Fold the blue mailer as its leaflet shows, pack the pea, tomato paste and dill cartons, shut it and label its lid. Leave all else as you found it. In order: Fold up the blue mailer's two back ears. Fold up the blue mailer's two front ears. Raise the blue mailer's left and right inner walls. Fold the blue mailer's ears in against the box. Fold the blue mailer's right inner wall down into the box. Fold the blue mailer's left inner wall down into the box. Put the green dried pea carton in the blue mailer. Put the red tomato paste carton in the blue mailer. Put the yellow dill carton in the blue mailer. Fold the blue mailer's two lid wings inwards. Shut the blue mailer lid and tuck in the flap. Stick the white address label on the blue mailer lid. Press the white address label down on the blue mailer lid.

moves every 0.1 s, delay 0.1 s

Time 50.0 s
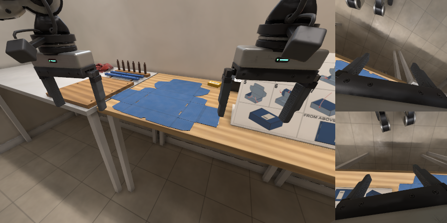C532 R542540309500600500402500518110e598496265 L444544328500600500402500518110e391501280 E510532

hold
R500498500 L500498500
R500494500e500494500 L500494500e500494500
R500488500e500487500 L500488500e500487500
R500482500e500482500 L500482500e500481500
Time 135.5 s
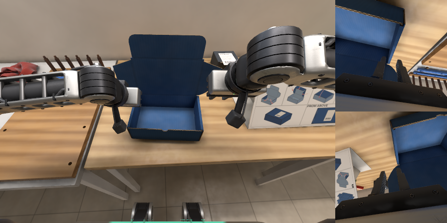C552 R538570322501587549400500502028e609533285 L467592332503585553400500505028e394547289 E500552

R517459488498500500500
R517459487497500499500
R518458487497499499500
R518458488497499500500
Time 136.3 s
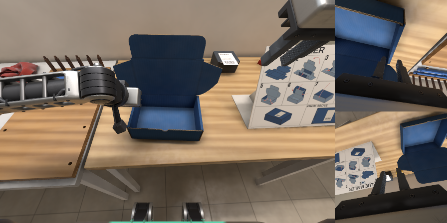C552 R552536311500590543400500500028e616516273 L467592332503585553400500505028e394547289 E500552

hold
hold
hold
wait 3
L500499501
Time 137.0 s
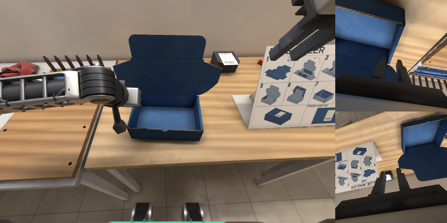C552 R553535311500590543400500500028e617516273 L467592332503585553400500505028e394548289 E500552

hold
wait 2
B500500501
B500500505
B500500511
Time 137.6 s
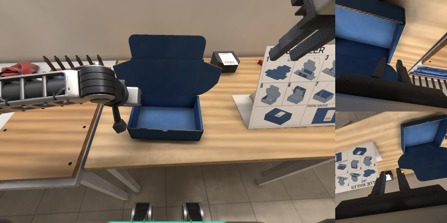C552 R553535311500590543400500500028e616516273 L467592332503585553400500505028e394547289 E500552

B500500518
B500500524
B500500530
R499500500 L499500499500499500500 B500500535
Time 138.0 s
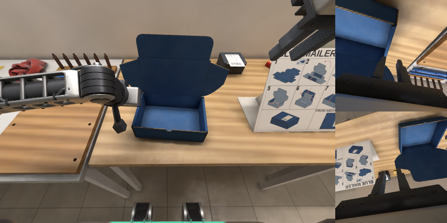C552 R553535311500590543400500500028e616516274 L467592332503585553400500505028e394547288 E500552

B500500541
B500500546
B500500551
B500500556
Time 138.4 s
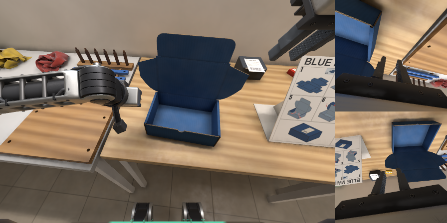C552 R552535311500590543400500500028e615516276 L466592332502585553400500504028e393547287 E500552

B500500560
B500500564
B500500568
B500500572
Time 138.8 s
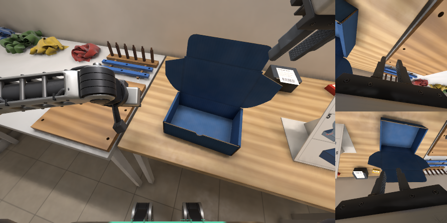C552 R552535311500590543400500500028e615516276 L466592332502585553400500504028e393547286 E500552

R499500501 B500500575
L499500500 B500500577
B500500580
B500500582
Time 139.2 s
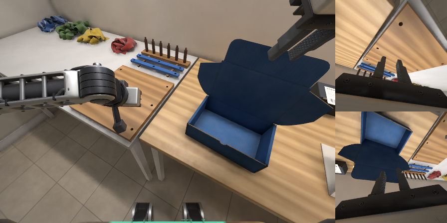C552 R552535311500590543400500500028e615516277 L466592332502585553400500504028e392547286 E500552

R500500499500499500500 B500500583
B500500583
B500500584
B500500585
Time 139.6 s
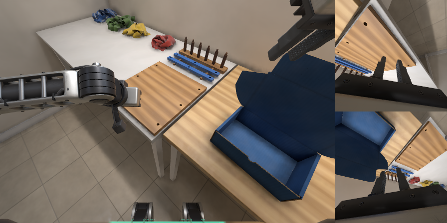C552 R552535311500590543400500500028e615516277 L466592332502585553400500504028e392547286 E500552

B500500585
B500500583
B500500582
B500500581
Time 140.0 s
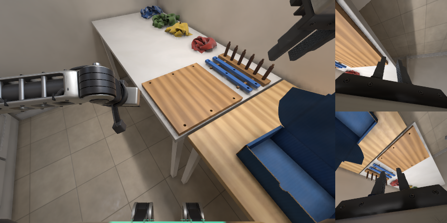C552 R552535311500590543400500500028e615516277 L466592332502585553400500504028e392547286 E500552

B500500579
B500500576
B500500573
B500500569
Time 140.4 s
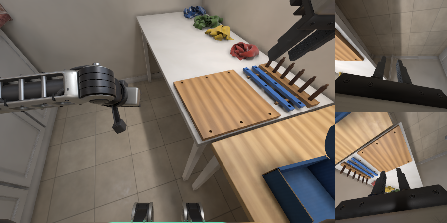C552 R552535311500590543400500500028e615516276 L466592332502585553400500504028e392547286 E500552

B500500566
B500500562
B500500558
L501500500 B500500553
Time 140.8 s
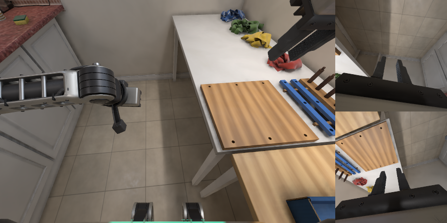C552 R552535311500590543400500500028e615516276 L466592332502585553400500504028e393547287 E500552

B500500548
R501500500 B500500543
B500500538
B500500533
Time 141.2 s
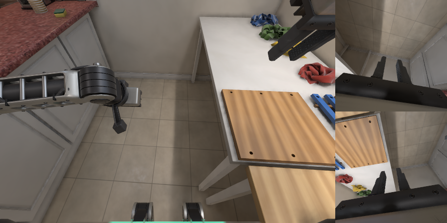C552 R552535311500590543400500500028e616516275 L467592332502585553400500504028e394547288 E500552

R500500500500501500500 B500500527
B500500520
L501500500 B500500514
R501500499 B500500509
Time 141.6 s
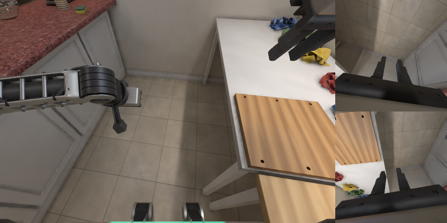C552 R552535311500590543400500501028e616516274 L467592332502585553400500504028e394547289 E500552

B499500503
B495500498
L500500500 B489500496
B481500494
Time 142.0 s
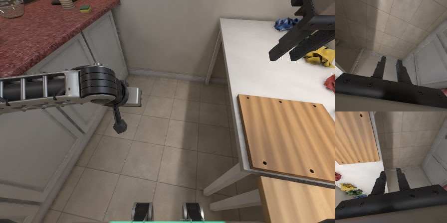C552 R553535311500591542400500500028e617516272 L467592332502585553400500504028e395547289 E500552

B473500491
B466500489
B460501487
B454501485
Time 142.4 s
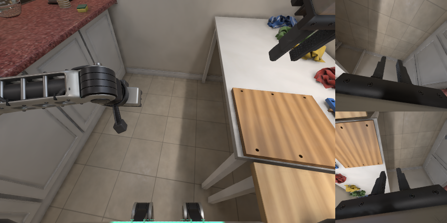C552 R553535311500591543400500500028e617516270 L467592332502585553400500504028e395547288 E500552

B449501483
B444501481
B440501480
L501500500 B436501479
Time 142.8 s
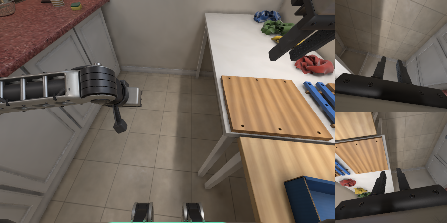C552 R553535311500590543400500500028e617516269 L467592332502585553400500504028e395548287 E500552

B433501478
B431502477
L499500500500501500500 B430502477
R500500500 L499500500 B429501476
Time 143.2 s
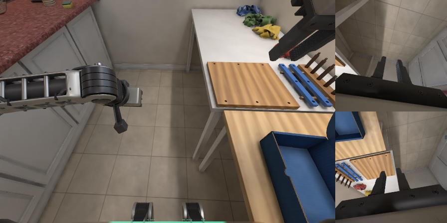C552 R553535311500590543400500500028e617516268 L467592332502585553400500504028e395548287 E500552

B429501476
B430502477
B432502478
B434501478
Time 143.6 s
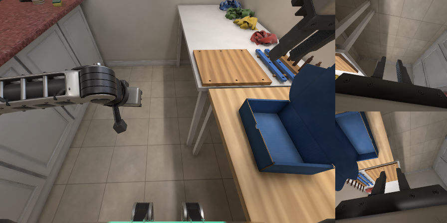C552 R553535311500590543400500500028e617516268 L467592332502585553400500505028e395548287 E500552

B437501479
B441501480
B446501482
R499500501 B451501484
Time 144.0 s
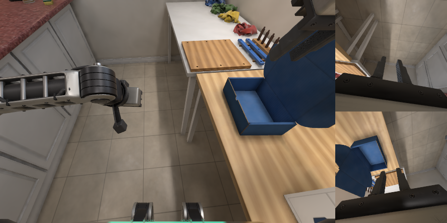C552 R553535311500590543400500500028e617516270 L467592332502585553400500505028e395548288 E500552

B457501486
B463500487
B469500489
B476500492
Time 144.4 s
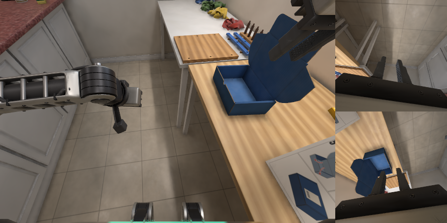C552 R553535311500590543400500501028e617516271 L467592332503585553400500505028e395548289 E500552

B483500495
B491500497
B498500497
B505500490
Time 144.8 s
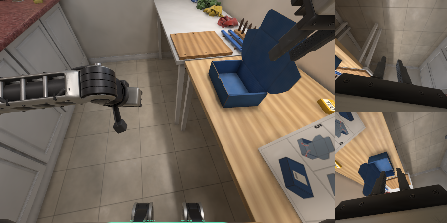C552 R553535311500590543400500500028e617516273 L467592332503585553400500505028e395548290 E500552

B512500477
B519499462
B525499450
R502501500 B530499441
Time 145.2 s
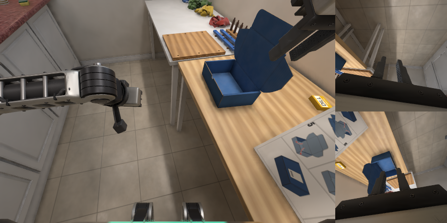C552 R553535311500590543400500501028e618516272 L467592332503585553400500505028e396548293 E500552

L501500500 B534498433
B536497428
B537497426
B537498427
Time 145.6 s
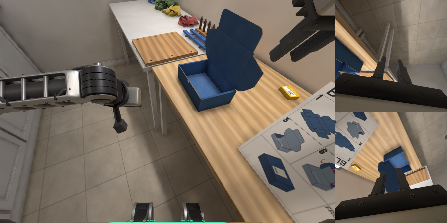C552 R553535311500590543400500501028e618516271 L467592332503585553400500505028e397548295 E500552

L500500500 B535498431
B531498438
B527498446
B522499457
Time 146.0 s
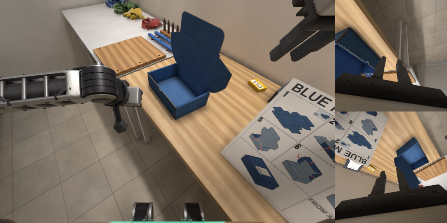C552 R553535311500590543400500500028e618516272 L467592332502585553400500505028e396548293 E500552

R499499500 B515500469
L499500499 B508500483
R499499499 L498499499
hold
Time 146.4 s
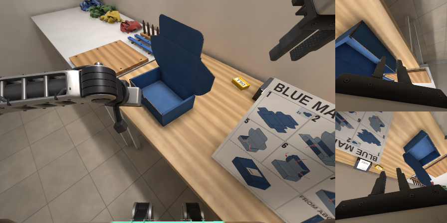C552 R553535311500590543400500500028e617516273 L467592332502585553400500505028e395548289 E500552

hold
hold
hold
R508500503500504500540e503498494
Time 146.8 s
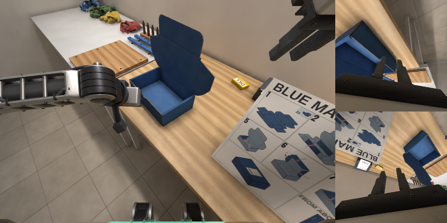C552 R553535311500590543400500501028e617516273 L467592332503585553400500505028e394547289 E500552

R517500506499509500540e507497488
R525500509498514501540e507499487
R530500511498517501526
R532500512498517501500
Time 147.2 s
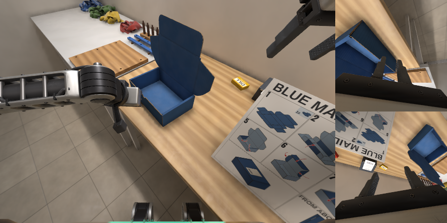C552 R561535314506591540401499516082e619516268 L467592332503585553400500505028e394547289 E500552

R533500512498517501500
R533500512499518500500
R532500511499518500500
R531502510498517500500
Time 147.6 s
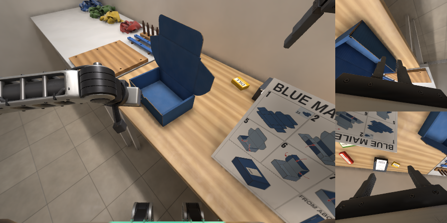C552 R575535319515592535409499542085e621518265 L467592332503585553400500505028e394547289 E500552

R530504508498517501500
R528506505498518501500
R526508503498518500500
R524512500499517500500
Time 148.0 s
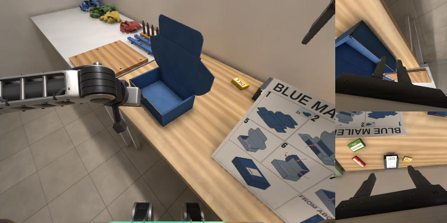C552 R588537322522594527424499564085e622520263 L467592332503585553400500505028e394547289 E500552

R522515497500517501500
R520518494500517502500
R518520491500517502500
R517523488499517502500
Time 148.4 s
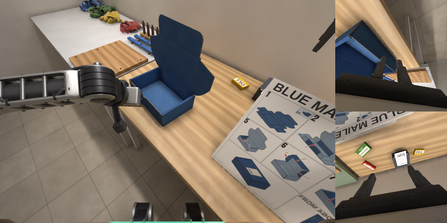C552 R598544320526594520443499582085e625523257 L467592332503585553400500505028e394547289 E500552

R516525487499518502500
R515526486500518502500
R514527485500517502500
R514527484500517502500
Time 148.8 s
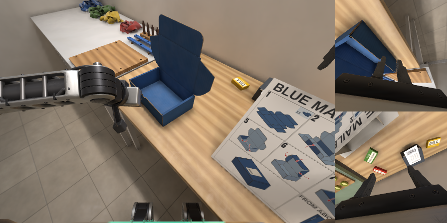C552 R605556314528595512467498594085e627527249 L467592332503585553400500505028e394547289 E500552

R514527485500517502500
R514527485499517502500
R515527485499517502500
R515527485500517502500
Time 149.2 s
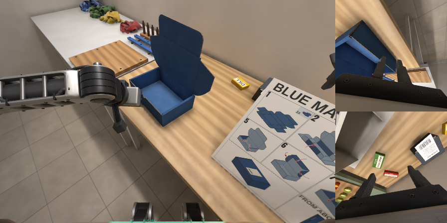C552 R611568307527596504493498600085e628529241 L467592332503585553400500505028e394547289 E500552

R514526485500518502500
R514526485500518502500
R515527485500517502500
R515527485500517503500
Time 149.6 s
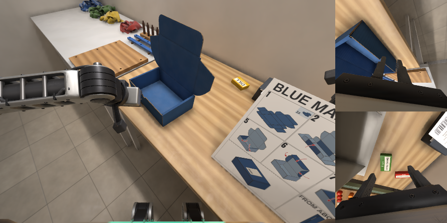C552 R617579301524597497520498598085e629529234 L467592332503585553400500505028e394547289 E500552

R514526485499517503500
R511522487499514502500
R509517490500511501500
R505509495
